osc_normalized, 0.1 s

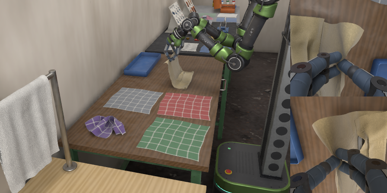R 570 -103 1013, 17 1 -99, -99 1 -17, 0, tips 0 -6 146, 12 4 147, -12 5 148. L 573 65 1013, 17 0 -99, 99 -1 17, 0, tips 0 8 145, 12 -4 147, -12 -3 147. Base. Camera 252 1702 1585, 26 -86 -45, -96 -28 -3

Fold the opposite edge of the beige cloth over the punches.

[0.000, 0.000, 0.000, 0.000, 0.000, 0.000, 0.99, 0.000, 0.000, 0.000, 0.000, 0.000, 0.000, 0.000, 0.000, 0.000, 0.000, 0.000, 0.000, 0.000, 0.000, 0.000, 0.99, 0.000, 0.000, 0.000, 0.000, 0.000, 0.000, 0.000, 0.000, 0.000, 0.000, 0.000, 0.000]
